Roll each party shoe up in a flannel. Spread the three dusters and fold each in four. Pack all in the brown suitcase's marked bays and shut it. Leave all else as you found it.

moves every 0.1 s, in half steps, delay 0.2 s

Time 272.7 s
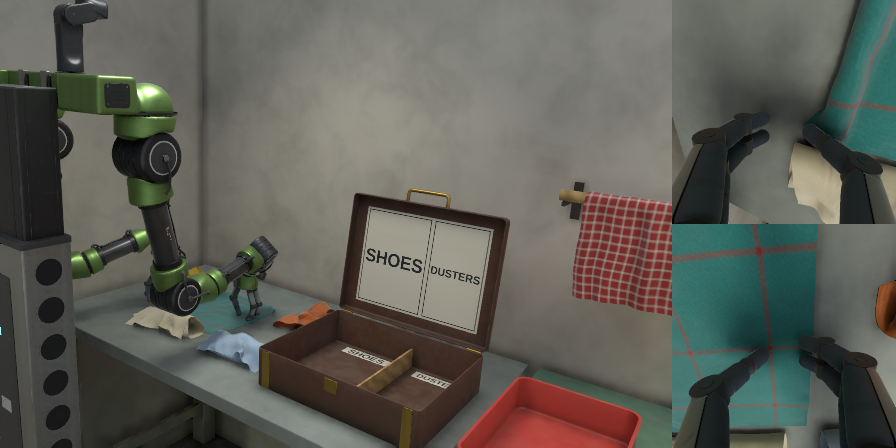C513 R436683692500600500581500442037t500472646i512526647m488526647e402639611 L362680707473594520576534444038t500531646i512476647m488476647e296641655

R490430500519500485500t500502500i500497500 L552434525507504475500
R489430501523500483500 L556438528509504472500
R489432501526500482500 L559440528510504470500t500499500
R489434501527500481500 L559440528509504469500
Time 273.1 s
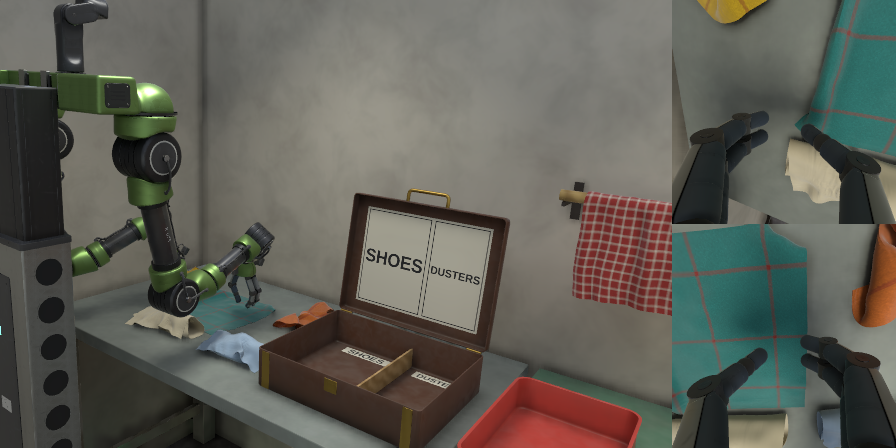C513 R435671692505600507581500441035t500473645i512526647m488526647e401639609 L369668710483596523578527444035t500527646i512475647m488475647e300641658

R490434500527500481500 L559440528509504469500
R489434501526500480500 L558440530509504469500
R489434501526500480500 L558442530509504469500
R489436501527500481500 L558442530509506469500
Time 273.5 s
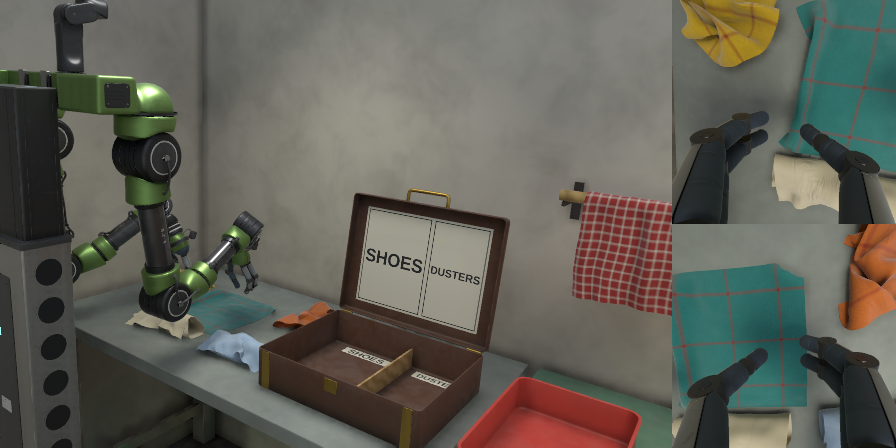C513 R434659693516596522581500441035t500474645i512525647m488525647e397640604 L380658715501596529581516443034t500526646i512475647m488475647e304641661

R490444500523500483500 L552450525508504473500
R492454501521500486500 L541458519507504478500
R494470501513500490500 L526474512505502486500
L511486506
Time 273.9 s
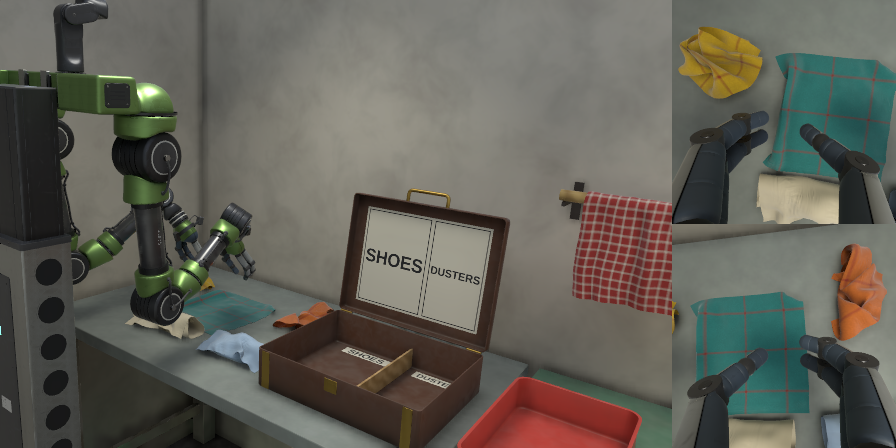C513 R432648694527589537581500441035t500474645i512525647m488525647e393641599 L390648720519592533581504442034t500526646i512475647m488475647e308640665

R498494499
hold
hold
R491508498498500503500t500499500i500501500m500501500 L508508499497500500500t500501500i500499500m500499500
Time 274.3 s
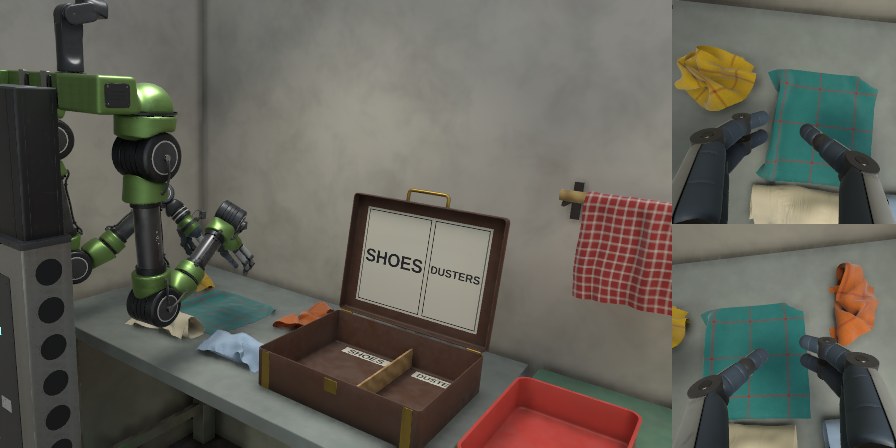C513 R432644694531586542581500441035t500474645i512525647m488525647e392641597 L394645722525590535581501441034t500526646i512475647m488475647e310640666

R478518498494500505500 L519516502495502504500
R464532497488500509500 L536530505489502507500
R454542500483502512500 L545540507487502510500
R447548500481502515500 L551548509484502511500
R446550498481502515500 L553548510484502511500
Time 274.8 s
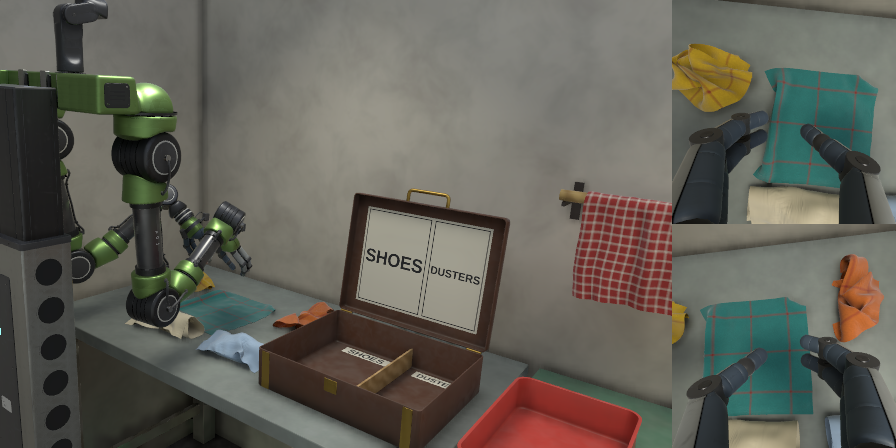C513 R429647694529588539581500441036t500473645i512526647m488526647e392641596 L397647722523592532580501441036t500527646i512474647m488474647e312640668

R446550498481502515500 L554548509485502509500
R444550497481502515500 L554548509485504509500
R446550498481504515500 L554548509485504509500
R446550498481504515500 L554548509484504511500
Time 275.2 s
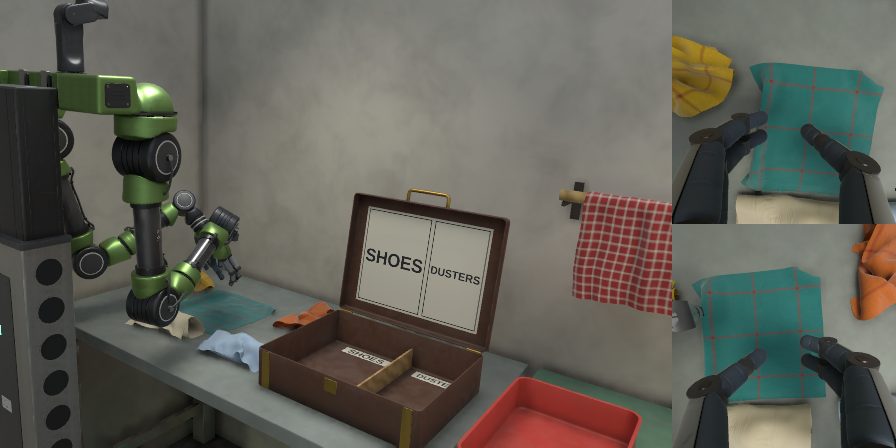C513 R420656694521594528580500440036t500473645i512526647m488526647e392641596 L406656724517596523580500440036t500527646i512474647m488474647e320638673

R447552500482502517500 L554550509486502512500
R447554500482502517500 L552552508486502512500
R453558499483502515500 L546556505487502510500
R457560500485502513500 L539558502485502509500
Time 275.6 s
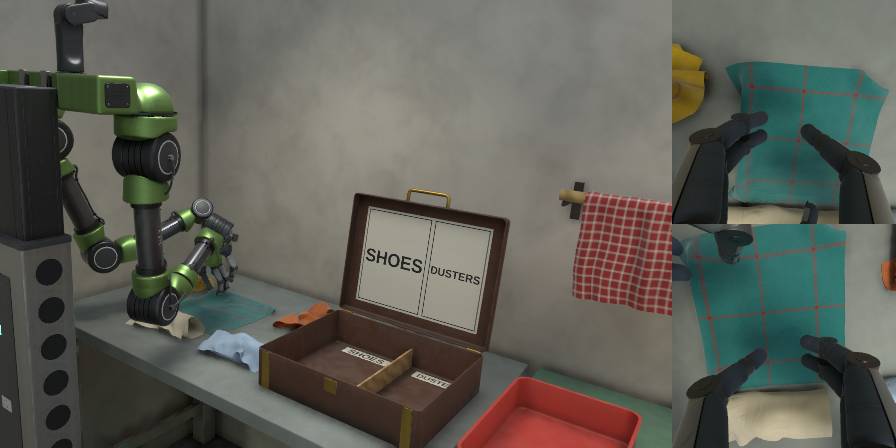C513 R411665694513598516579500438036t500473645i512526647m488526647e392641597 L415665726511598514578500438036t500527646i512474647m488474647e329634679

R465564503486500512500 L531564499485502509500
R471566505487500510500 L524564496488500509500
R479558507488500509500 L516558495489500507500
R486544505492500507500 L511544496494500505500
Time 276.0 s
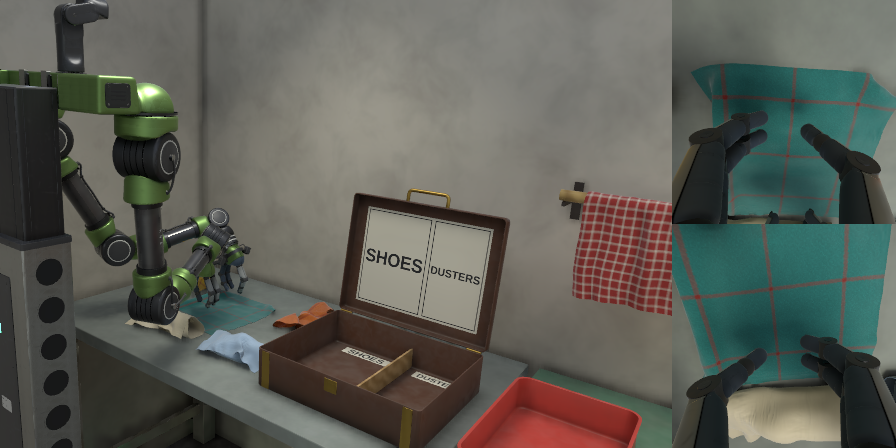C513 R403676694505600506578500437036t500473645i512526647m488526647e392641599 L423675726505600505578500437036t500527646i512474647m488474647e337630684

R492526501 L505526496495500504500
hold
hold
hold
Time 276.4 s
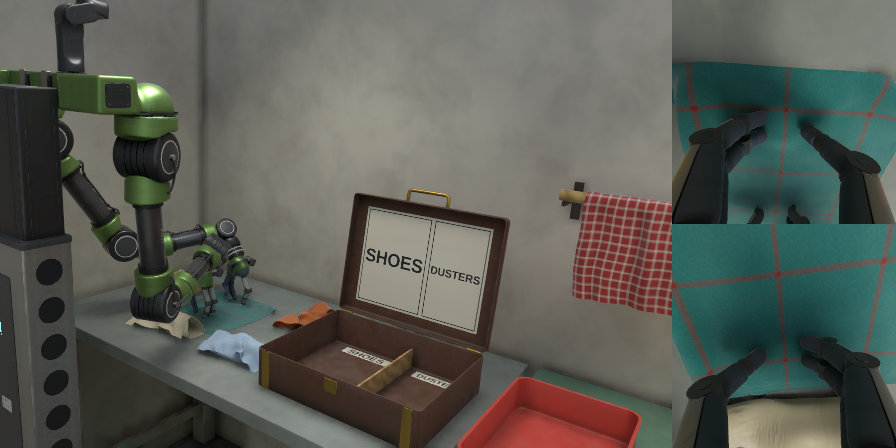C513 R400684695500600500578500437036t500473645i512526647m488526647e392641601 L425684726500600500578500437036t500527646i512474647m488474647e341627687

hold
hold
R498500499 L498502499
R498502499 L498504499
R498504499 L498504499
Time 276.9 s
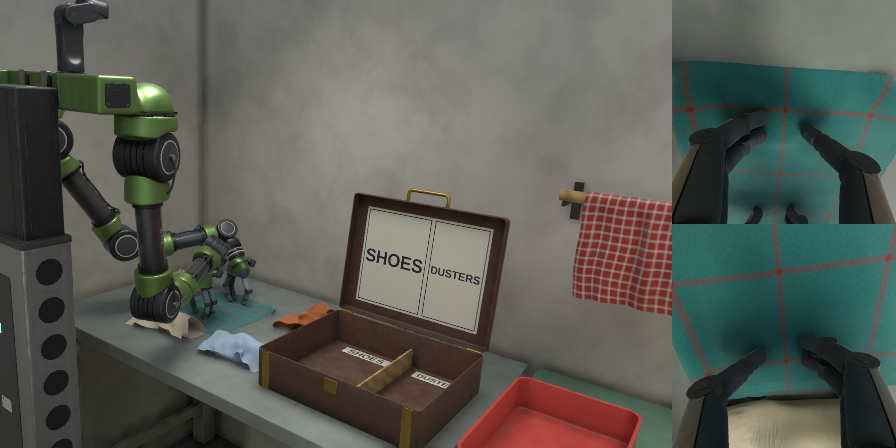C513 R400685695500600500578500437036t500473645i512526647m488526647e392641600 L425684726500600500578500437036t500527646i512474647m488474647e341627687

R498504499 L498504499
R498504499 L498506499
L498508499
L498506499m500499500
